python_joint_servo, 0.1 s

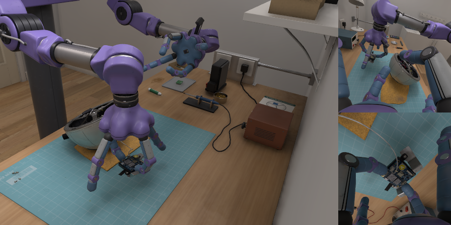R joints 49 8 46 38 -109 44, 762 -367 837, 9 -4 -99, 96 -26 10, 49, tips 0 -33 164, 123 0 175, 1 35 167, -116 0 177. L joints 47 -5 41 122 -116 96, 693 -61 1027, -13 -99 -6, -51 2 86, 37, tips 0 28 179, 143 0 160, 0 -28 179, -144 0 160. Camera 1091 -835 1336, -38 78 -50, 88 47 8
right.servo_j([0.856, 0.145, 0.799, 0.671, -1.899, 0.770])
right.gripper.move(0.049)
right.move_thumb(0.000, -0.033, 0.164)
right.move_index(0.123, 0.000, 0.175)
right.move_middle(0.001, 0.035, 0.167)
right.move_ring(-0.116, 0.000, 0.177)
left.servo_j([0.816, -0.079, 0.724, 2.130, -2.018, 1.672])
left.gripper.move(0.037)
left.move_thumb(0.000, 0.028, 0.179)
left.move_index(0.143, 0.000, 0.160)
left.move_middle(0.000, -0.028, 0.179)
left.move_ring(-0.144, 0.000, 0.160)

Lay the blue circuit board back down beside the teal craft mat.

right.servo_j([0.861, 0.152, 0.723, 0.683, -1.877, 0.849])
right.gripper.move(0.034)
right.move_thumb(0.000, -0.025, 0.159)
right.move_index(0.129, 0.000, 0.170)
right.move_middle(0.000, 0.021, 0.159)
right.move_ring(-0.116, 0.000, 0.176)
left.servo_j([0.817, -0.079, 0.723, 2.131, -2.019, 1.671])
left.gripper.move(0.036)
left.move_index(0.146, 0.000, 0.157)
left.move_ring(-0.147, 0.000, 0.157)
